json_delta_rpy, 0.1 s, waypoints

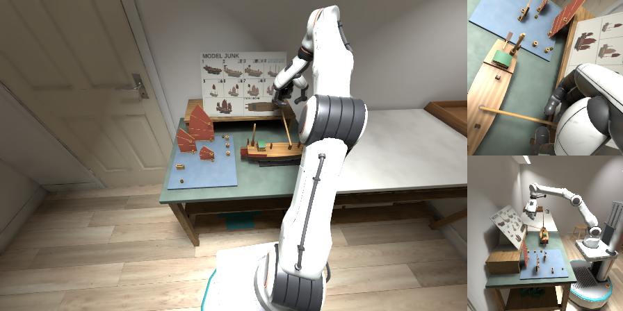R 657 -208 250, -4 -39 -92, 35 86 -38, 13, tips 24 42 154, 25 91 157, 9 62 105, -14 57 94, -30 55 85. Base. Head -8 47. Camera 21 144 648, 67 -9 -73, -14 -99 0

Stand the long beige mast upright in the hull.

{"arm": {"position": {"x": 6.9, "y": 6.8, "z": -12.6}, "rotation": {"roll": -1.1, "pitch": 1.8, "yaw": 4.4}, "thumb": {"thumb_x": 0.1, "thumb_y": 0.1, "thumb_z": 0.0}, "index": {"index_x": -0.5, "index_y": -0.6, "index_z": -0.2}, "middle": {"middle_x": -0.1, "middle_y": 0.2, "middle_z": 0.4}, "ring": {"ring_x": 0.3, "ring_y": 0.2, "ring_z": -0.9}, "little": {"little_x": 0.3, "little_y": 0.2, "little_z": -0.3}}, "base": {"forward": 0.0, "left": -0.2, "turn_left": 0.0}, "head": {"pan": 0.0, "tilt": -0.7}}
